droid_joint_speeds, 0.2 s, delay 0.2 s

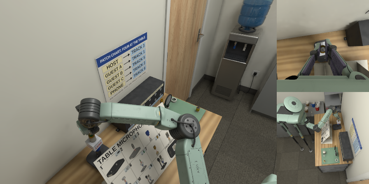R joints 43 116 -65 94 -84 94 52, 780 90 236, 47 3 -88, 7 -100 0, 13. Torso joints 603. Base. Camera 266 166 828, 62 -45 -64, -62 -78 -6

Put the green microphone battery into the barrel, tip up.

[0.01, 0.00, 0.00, 0.00, 0.00, 0.00, 0.00, 0.78, 0.000, 0.000, 0.000, 0.00]
